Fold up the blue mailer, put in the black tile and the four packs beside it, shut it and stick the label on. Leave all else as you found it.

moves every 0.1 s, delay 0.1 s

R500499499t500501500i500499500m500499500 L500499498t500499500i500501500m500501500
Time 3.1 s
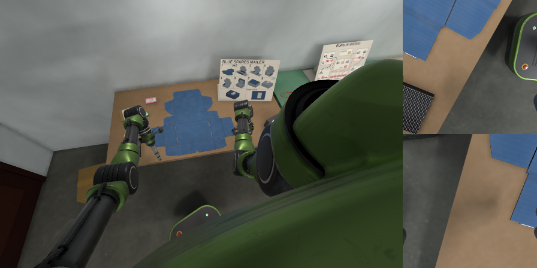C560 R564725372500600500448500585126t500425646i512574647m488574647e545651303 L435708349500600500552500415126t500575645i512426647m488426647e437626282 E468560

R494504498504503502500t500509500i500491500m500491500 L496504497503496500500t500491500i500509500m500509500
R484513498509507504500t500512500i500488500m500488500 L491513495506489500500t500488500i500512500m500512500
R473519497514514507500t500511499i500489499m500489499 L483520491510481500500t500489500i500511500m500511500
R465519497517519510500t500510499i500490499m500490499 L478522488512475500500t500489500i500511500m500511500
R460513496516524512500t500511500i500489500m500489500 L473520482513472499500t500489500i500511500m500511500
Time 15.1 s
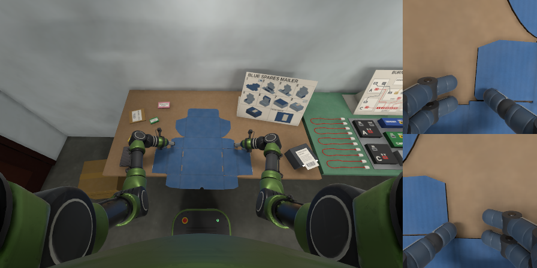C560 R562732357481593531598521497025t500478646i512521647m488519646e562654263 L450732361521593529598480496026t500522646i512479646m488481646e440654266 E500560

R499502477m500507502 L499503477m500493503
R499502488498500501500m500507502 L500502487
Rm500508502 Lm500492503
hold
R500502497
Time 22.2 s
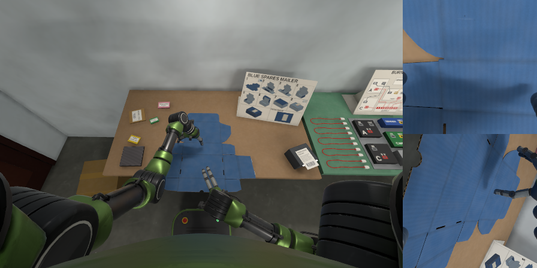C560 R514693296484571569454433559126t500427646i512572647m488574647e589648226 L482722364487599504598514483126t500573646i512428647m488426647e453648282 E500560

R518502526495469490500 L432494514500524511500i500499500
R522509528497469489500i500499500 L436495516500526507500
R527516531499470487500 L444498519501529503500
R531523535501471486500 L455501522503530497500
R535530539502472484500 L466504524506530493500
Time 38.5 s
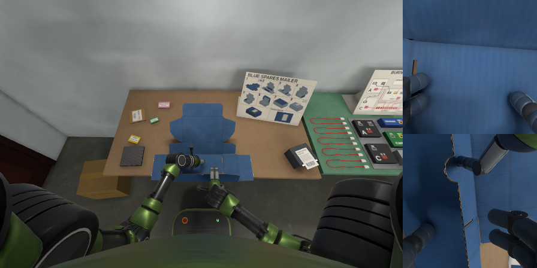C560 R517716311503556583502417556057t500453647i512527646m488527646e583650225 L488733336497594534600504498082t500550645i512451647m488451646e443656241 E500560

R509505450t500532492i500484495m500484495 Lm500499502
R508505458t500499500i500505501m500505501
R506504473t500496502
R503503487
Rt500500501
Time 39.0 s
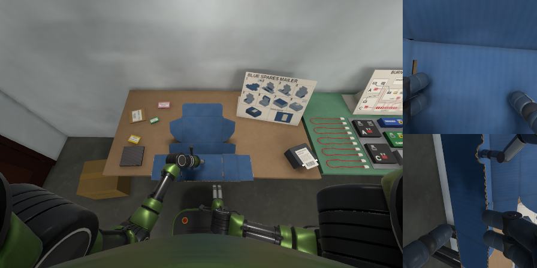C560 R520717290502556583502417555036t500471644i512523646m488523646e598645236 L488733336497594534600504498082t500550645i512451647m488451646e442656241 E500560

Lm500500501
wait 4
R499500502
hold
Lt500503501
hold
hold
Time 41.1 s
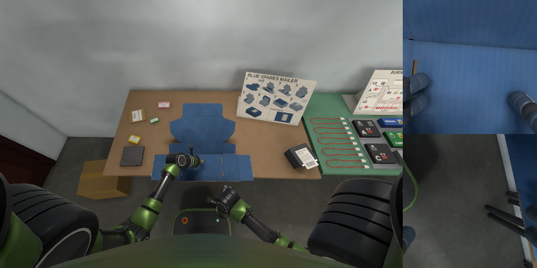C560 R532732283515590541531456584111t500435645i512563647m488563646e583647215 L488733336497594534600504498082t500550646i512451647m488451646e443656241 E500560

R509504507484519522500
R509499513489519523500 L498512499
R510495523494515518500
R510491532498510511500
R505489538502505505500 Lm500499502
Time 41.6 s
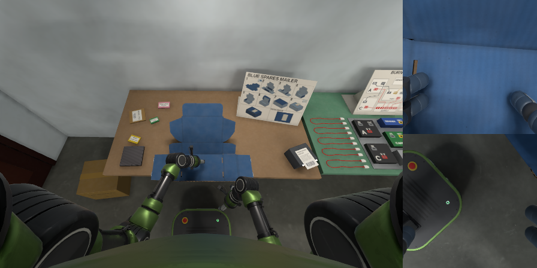C560 R535734286493598519562490578112t500434646i512563647m488564646e560649209 L488733337497594534600504498082t500550645i512451647m488451646e443656241 E500560

R497487540505502501500
R486485537507500499500i500502499
R476483533508500499500t500504500i500498499m500495500
R468485528507500500500t500512500i500490499m500488500 Lm500498501
R464489523505500500500i500489500m500488500
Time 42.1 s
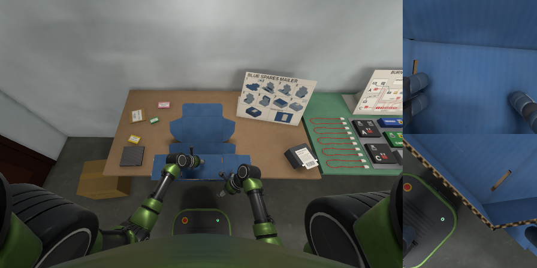C560 R533728302490596525566487574110t500435646i512562647m488563646e558652218 L488733336496594534600505498082t500550645i512451647m488451647e443656241 E500560

R463495517t500511500i500494500m500488500
R467500510t500511500i500504500m500488500
R478502505t500511500i500505500m500487500
Rt500511500m500489500
R497501501t500501500i500497500m500499500
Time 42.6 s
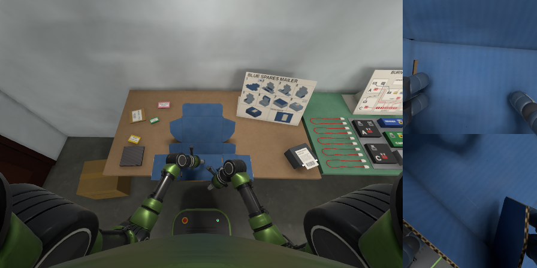C560 R519725309490595530566484573081t500454646i512558647m488545646e562654225 L488733336497594534600504498082t500550645i512451647m488451647e443656241 E500560

Rt500505499i500490501m500496500 Lm500498500
Rt500513498i500483501m500490499
Rt500521496i500480500m500483498
hold
Rt500518496i500483497m500482497
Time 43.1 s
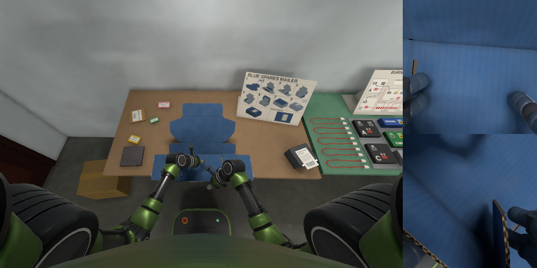C560 R518725309490595530566484574054t500468644i512543647m488535646e562654225 L488733336497594534600504498082t500550645i512451647m488451646e443656241 E500560

R500500501t500510499i500490498m500488499
R501491501t500502501i500497499m500494500 Lm500498502
R502478501t500499502i500501501m500498501
R504464502t500498502m500499501
R507455504500500500500m500499501
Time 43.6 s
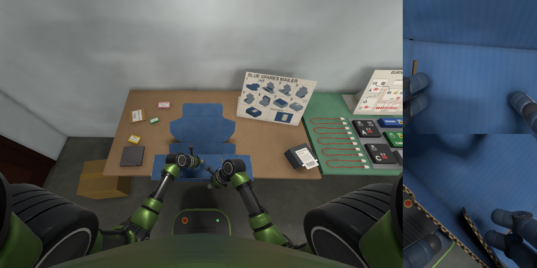C560 R518722308490595530566484574031t500478644i512530645m488522645e562654225 L488733336497594534600504498082t500550645i512451647m488451646e443656241 E500560

R515465515t500501500m500499500
R524484528500500499500t500502498i500500499m500500499
R532503542500500498500t500491500i500507500m500511500
R538512551501500497500t500481501i500516501m500520501
R542514555501501497500t500482502i500513501m500518501
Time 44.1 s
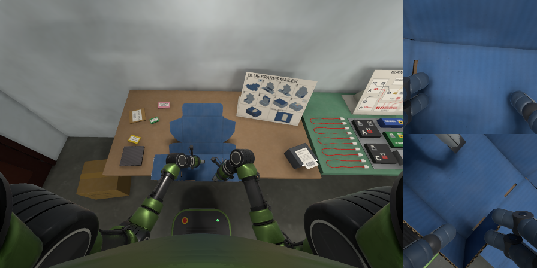C560 R526711316490595530565483574035t500476644i512532646m488524646e559655229 L488733337497594534600504498082t500550645i512451647m488451647e443656241 E500560

R545514554502502497500t500488500i500506500
R546514553502501497500t500495500m500505500
R546516553i500499500 Lt500502501
R540523551498497497500t500499500
R530532549494494498500
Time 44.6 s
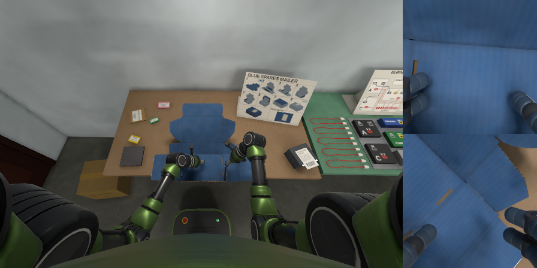C560 R546717340493594533565479573068t500457645i512543647m488541647e556656249 L488733336497594534600504498082t500550645i512451647m488451647e443656241 E500560

R510533539491492499500 Lm500498501
R488527525490493500500t500501500i500499500
R473516510491496500500 Lt500503500
R468505498493499500500t500502500i500498500m500498500
R475493487497505500500t500503500i500498500
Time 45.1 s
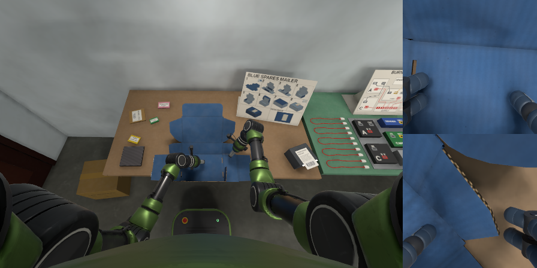C560 R549729354492598520558488580068t500457645i512542647m488542647e557652273 L488733336497594534600504498082t500549646i512451647m488451647e442656240 E500560

R485485478501511501500t500501500i500499500m500499500
R489482474504516502500t500502500i500498500m500498500
R486482475505518503500t500510499i500492499m500492499 Lm500498501
R481485481505520503500t500516497i500487498m500487498
R478487488504521503500t500521495i500484497m500483497
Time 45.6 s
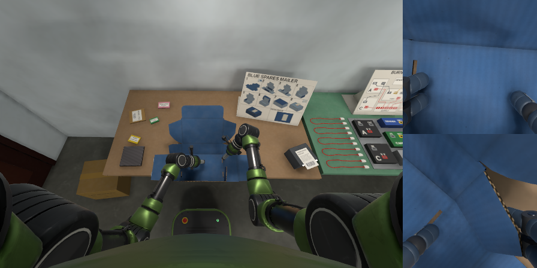C560 R541724346493597522571489570060t500462645i512539647m488540647e555655261 L488733336497594534600504498082t500550646i512451647m488451647e443656240 E500560

R476490493504520503500t500512497i500491499m500488498
R473492497504518502500t500509498i500491499m500492499 Lt500503500
R468496501504513502500t500502500i500495499m500498500
R462500505t500491504i500499501m500503502
R462505509i500500502
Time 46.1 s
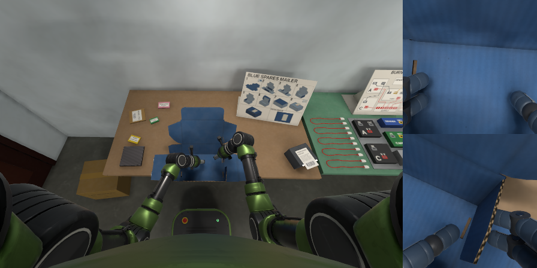C560 R530719343498596530588488546027t500482641i512527645m488524644e555656249 L488733336497594534600504498082t500550645i512451647m488451646e443656241 E500560

R467509514500500500500i500500502m500503502
R478509513t500497501 Lm500499501
Ri500497500
R500495500i500497499
R507483494i500497499
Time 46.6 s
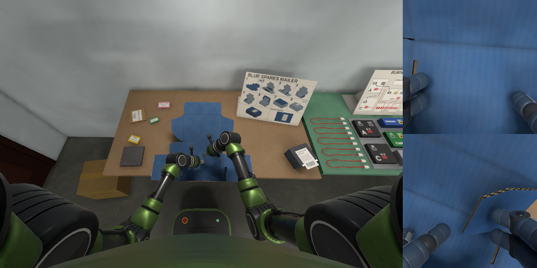C560 R518722347499595530589487544040t500472645i512529648m488528647e553656255 L488733336497594534600504498082t500550645i512451647m488451646e443656240 E500560

R512470488 Lm500498501
R515462485t500498500i500499500m500501500
R515461482499502500500i500501500
R513465480498505500500i500502500 Lt500502501
R506479474496513501500m500501500
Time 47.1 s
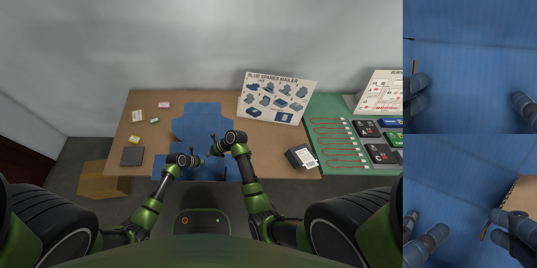C560 R522709342498595531589488544040t500470645i512527647m488528647e555656248 L488733336497594534600504498082t500550645i512451647m488451646e443656241 E500560

R497495469494521502500
R490507464493527502500
R487512463492529503500
R489519468493526503500
R492529478495519502500
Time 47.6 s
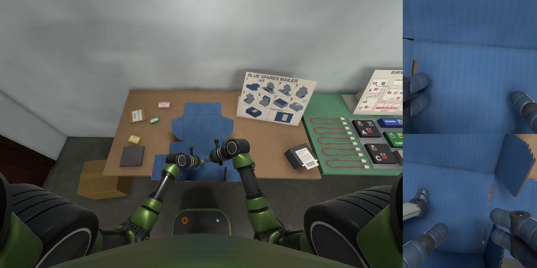C560 R521706328504597522599493515042t500470645i512529647m488529647e558656235 L488733336497594534600504497082t500550646i512451647m488451646e443656241 E500560

R496541489497511501500
R498550498
R499551503
R500546504
R500537504
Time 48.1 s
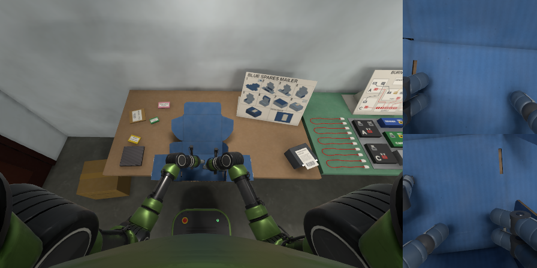C560 R519724322506599516600495497042t500470645i512529647m488529647e560655232 L488733336497594534600504497082t500550646i512451647m488451646e443656241 E500560

R500530503 Lm500499502
R500519503
R501512501
hold
Rt500498502
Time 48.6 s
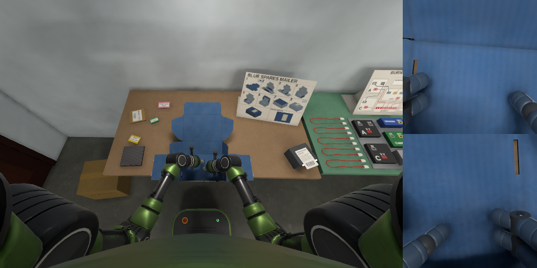C560 R519733324505598517600496498041t500471644i512529647m488530646e559656235 L488733337497594535600504498082t500550646i512451647m488451647e443656242 E500560

Lt500498500i500502500m500501500
Rt500497502 L498512499t500495500i500504500m500504500
L498503497t500498500i500501500m500501500
Rt500496502m500498501 L497489495t500506501i500492500m500494501
L494468491496503504500t500513500i500484500m500488500
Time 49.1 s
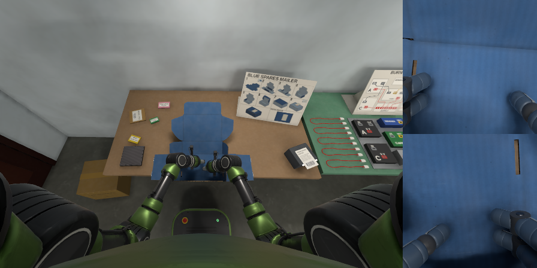C560 R519733323504599517600496498041t500472644i512529647m488530646e559656235 L488733337497594534600504497080t500550645i512453647m488451646e443656241 E500560

Rt500495503 L490447489493506508500t500515500i500485500m500486500
L485436490492512511500
Rt500494503 L482433496495517511500i500496499
R502511500500501498500m500498501 L482438502500523509500
Rt500493502 L482446505504528506500
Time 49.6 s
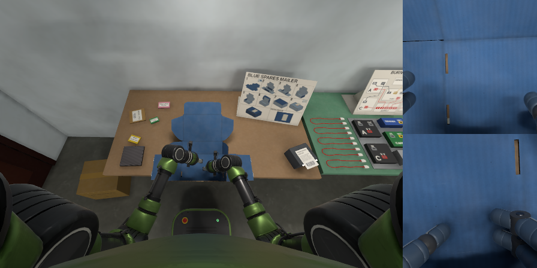C560 R519733323504599517600497498040t500472645i512529647m488530646e559656235 L483712332491595528598514484111t500565646i512437647m488437647e442656238 E500560

Rm500498501 L484459504506531503500
Rt500493502m500498501 L486471500507533500500
Rt500493502 L488489491506532498500
Rt500492502 L489506482504530496500
L490525471501525496500
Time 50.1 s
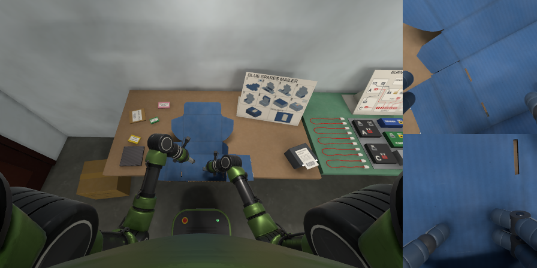C560 R519733323504599516600496498041t500471645i512529647m488529647e559656234 L477694332503592539580521444112t500566646i512436646m488436647e443656238 E500560

L491540462498520497500
Rt500492502 L491549455495513499500
L490551452493508500500
Rt500491502 L489550450491504501500
L488549449490501503500
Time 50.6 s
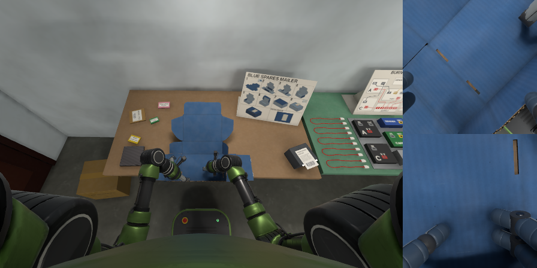C560 R519733323504599516600496498041t500471645i512529647m488529647e559656234 L473711315518593533562516423112t500566646i512436646m488436647e443654225 E500560

L488547447490500504500
Rt500491502m500499500 L488545448490499505500
L488534465492499504500
Rt500490502 L489518491495499503500
L494503517499500501500m500501500
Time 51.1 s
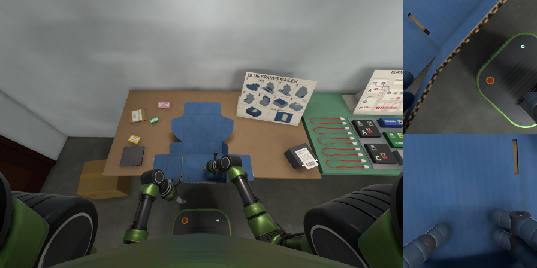C560 R519733323504599517600496498041t500471645i512529647m488529647e559656234 L467731292513597520561508421113t500566646i512436646m488435647e442650214 E500560

L501493533503500501500
L512487537506500500500
L522484534507500500500t500499500i500502500m500502500
Rt500489502 L530485528507500500500t500491500i500511500m500510500
L536487524506500500500t500489500i500513500m500512500
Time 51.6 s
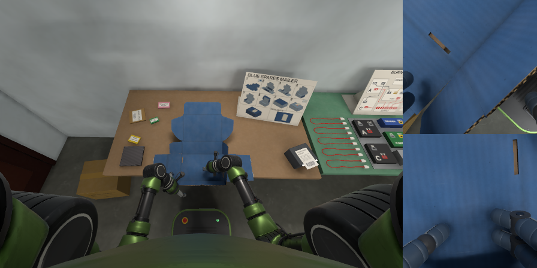C560 R519733323504599516600497498041t500471645i512529647m488529647e559656234 L469728303512596524561512421112t500565646i512436646m488436647e442653220 E500560

L537493517t500489500i500512500m500512500
L535499511t500489500i500513500m500512500
L525502505t500489500i500513500m500512500
Rt500489502m500500501 Lt500489500i500512500m500512500
Rt500488502m500500501 L504501501500500499500t500489500i500505500m500505500
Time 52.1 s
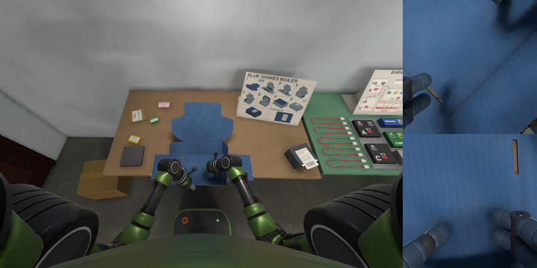C560 R519733323504599517600497498041t500471645i512529647m488529647e559656234 L484725309511595529561517422076t500548646i512456646m488455647e438654228 E500560

Lt500496500i500504500m500505500
Rm500501500 Lt500500499i500501500m500501500
Lt500495499i500506500m500506500
Lt500484497i500513498m500513498
L499501502t500479496i500517497m500517497
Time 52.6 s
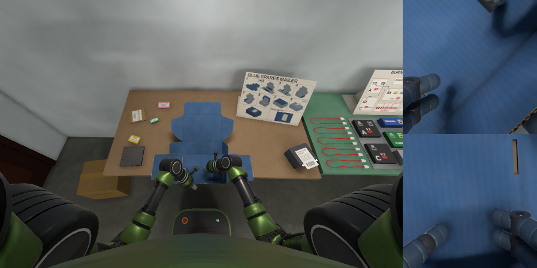C560 R519733323504599517600497498041t500471645i512529647m488529646e559656234 L485725310512595529561516422061t500541645i512463646m488462647e438654228 E500560

L498501503t500501500i500496500m500497500
Lt500510502
Rt500487502m500501501 Lt500513503
Lt500505501i500496501
hold
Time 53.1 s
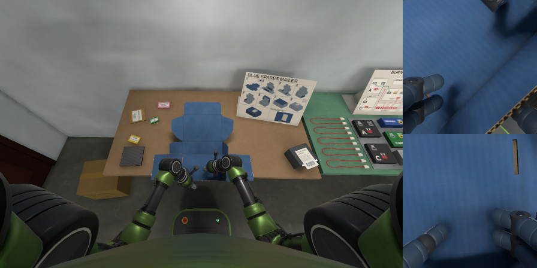C560 R519733323503599517600497498041t500471645i512529647m488529646e559656234 L485726310512595529561516422055t500537646i512465646m488465646e438654228 E500560

Lt500499499
Lt500499500
Rt500487502m500502501
L499499501
L498488501
L497474501
L494460503
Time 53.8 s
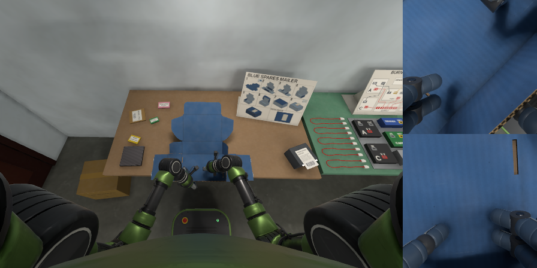C560 R519733323504599517600497498041t500470645i512529647m488528646e559656234 L485724310512595529561516422057t500538646i512464647m488464646e438654228 E500560

Rm500503501 L490455508t500504500i500496500m500496500
Rt500486502 L483469522501500501500t500507500i500494500m500494501
L476488538m500495500
L470504553502499502500t500503500
L467510561502499502500
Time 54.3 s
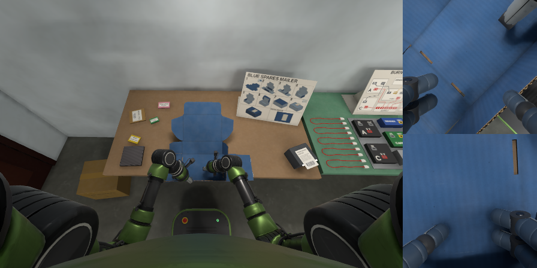C560 R519733323504599517600497497041t500470645i512529647m488528646e559656234 L479710316512595530561517422067t500544646i512459647m488459647e441655230 E500560

L466511564502499503500t500499500
L466511564502500503500
Rt500486503m500504502 L465513563500501503500
L465519560498502503500
L465530552493505502500
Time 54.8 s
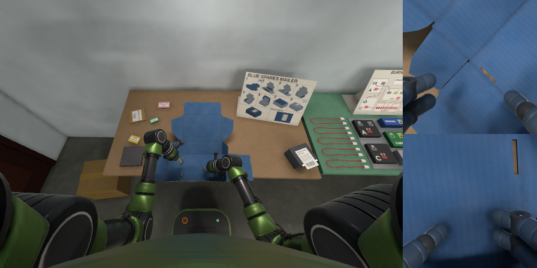C560 R519733323504599517600497497041t500470645i512529647m488528646e559656234 L465715343509594533560521423068t500544646i512458647m488458646e445656253 E500560

L469540541489507501500
L486538524487506500500
L505529510488504500500i500501500m500501500
Rt500485502m500504501 L521514498491502501500t500499500
R501512500m500504501 L526502492495499501500t500497500i500502500m500502500
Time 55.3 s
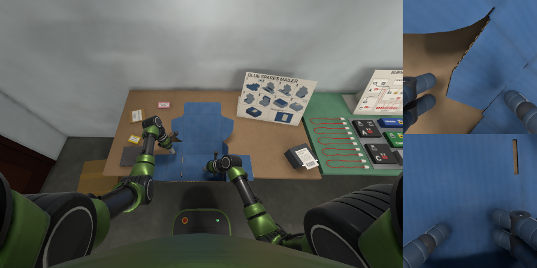C560 R519733322504599516600497497041t500471646i512529647m488529647e559655233 L456729358510598517554510416068t500544646i512458647m488458646e444650281 E500560

L520490484499493500500t500495499i500504500m500504500
L512483478503488498500t500497500i500503500
Rt500485502m500505501 L510481476506484498500t500497500
L513482478507481498500t500491499i500507499m500508499
L518486483507480498500t500484497i500512498m500514498
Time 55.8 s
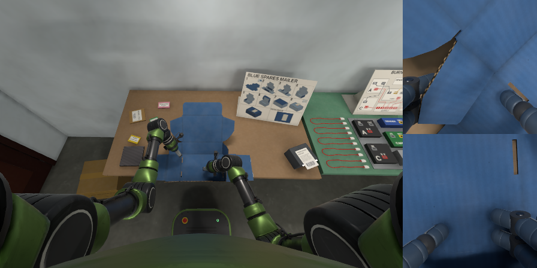C560 R519733323503599516600497497041t500470646i512529647m488528647e559655234 L463725352508598518563509423062t500539646i512461647m488460646e445653272 E500560

Rm500505501 L521488488506479497500t500484496i500513498m500514498
Rt500484502 L525490493506480497500t500487496i500510498m500512498
L528492497505483497500t500492498i500507499m500510499
L535497501503489498500t500487497i500516497m500516497
Rm500505501 L539502505t500492499i500515497m500511498
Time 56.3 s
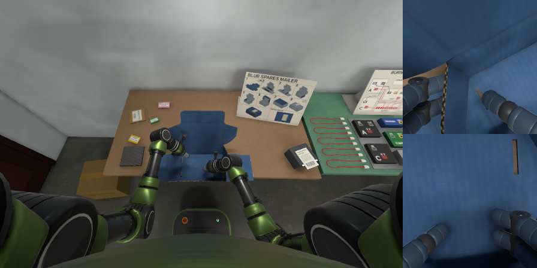C560 R519733323503599516600497497041t500470646i512529647m488529647e559656234 L473720347504596529584513446029t500520641i512471645m488475644e446656255 E500560

Rm500505501 L538507510t500512505i500501501m500493503
L533511512t500519506i500505500
Rt500483502 L522510510t500519505i500510500m500490503
Rm500503501 L509503506t500507501i500508499
L497490497t500499500i500506499
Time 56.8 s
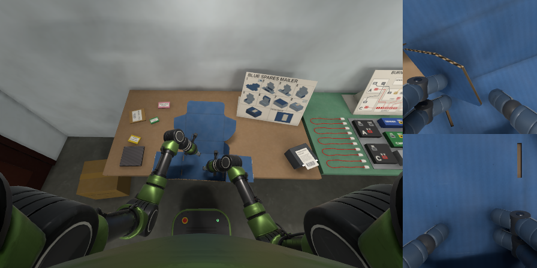C560 R519733323504598517600497497042t500470645i512529647m488530647e559656234 L487722350503595530586513451041t500530646i512470647m488474647e448655259 E500560

L490477492
L485465487
L482459485500499499500t500501500i500498500m500496500
L477460484499496498500i500496500
Rt500485502 L473466485497491495500i500495500m500497500
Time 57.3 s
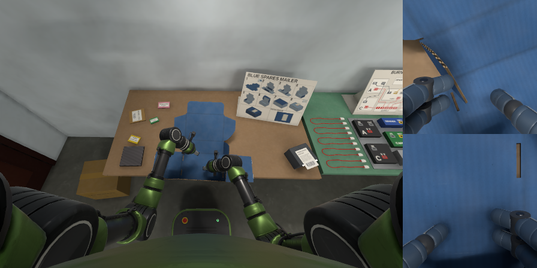C560 R519733323504598517600497497043t500469645i512529647m488529646e559656234 L484712346504595530586512451039t500530646i512475646m488472647e447656254 E500560

L468478486495484491500i500496500
L465489489493477488500
L466498490493476487500
L471500492494479489500
L481501495496486493500
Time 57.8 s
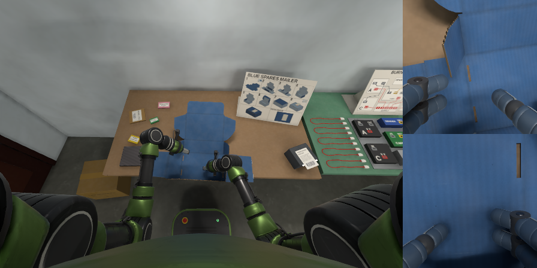C560 R519733324504598517600497497043t500469645i512529647m488529646e559656234 L470702340510596525596497473044t500531646i512470646m488470647e445656245 E500560

Rm500503501
hold
hold
Rt500486502 L502507494496506502500t500504499i500496500m500497500
L504512488492513503500t500512499i500488500m500488500
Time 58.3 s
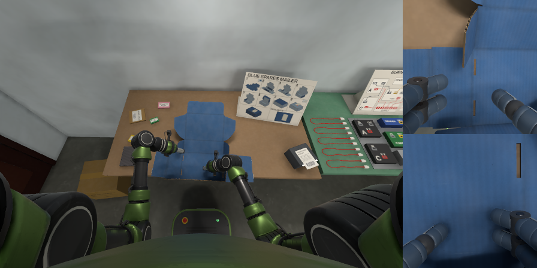C560 R519733324504598517600497497043t500469645i512529647m488529646e559656234 L466702339513596523598490485044t500531646i512470646m488470647e445656243 E500560

L504507487496520506500t500520500i500480500m500480500
L504495491503523508500t500525500i500475500m500475500
L503482495512524509500t500522500i500478500m500477500
L502475497517524508500t500515499i500485499m500485499
L502473497520523508500
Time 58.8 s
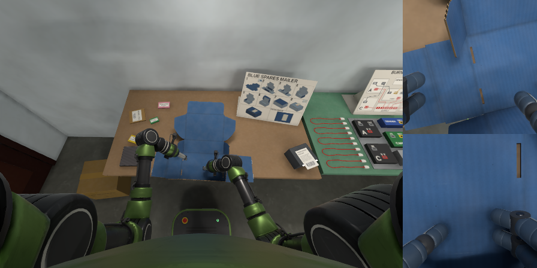C560 R519733323504598517600497497043t500469645i512529647m488530646e559656234 L467702334510597520591499459097t500558646i512444647m488443647e445656244 E500560

Rm500503502 L501475494520522507500t500503500i500497500
L501486486519521507500
L500501477515521506500
Rm500503501 L499521468508518505500
L498537463500514504500
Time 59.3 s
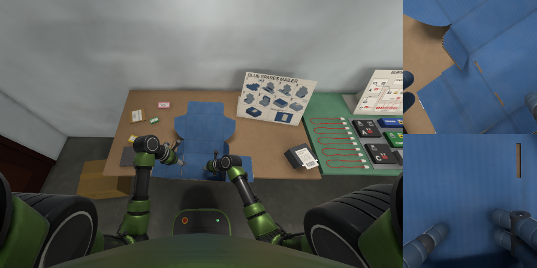C560 R519733324504598517600496497043t500469645i512529647m488529647e559656234 L468694330511589545571525434112t500565646i512436647m488436646e444655232 E500560

Rt500487502 L497548460494509503500
L497552458490506502500
Rm500502501 L497552457488504502500
L497550456487502501500
L496549456486501501500
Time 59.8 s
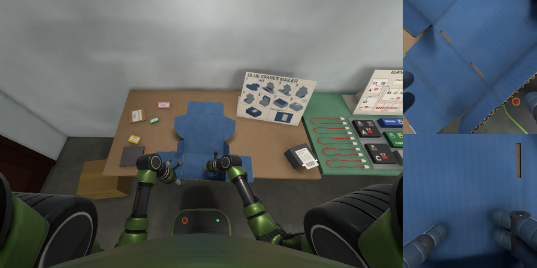C560 R519733324504598517600497497043t500469645i512529647m488530647e559656234 L467713312513592537559522422112t500565646i512436647m488436646e443653220 E500560

L496546457487500500500
L497538464488500500500
L498528472491500500500
Rt500487503 L498517484
hold
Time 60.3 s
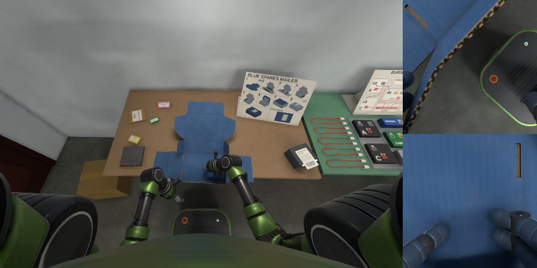C560 R519733324504598517600497497043t500469645i512529647m488529647e559656234 L466732294513597519558508419113t500565646i512436647m488435646e443651216 E500560

hold
Rt500487502 Lm500502501
hold
Rm500501501 L498500501
L490500502m500503501
L479499503
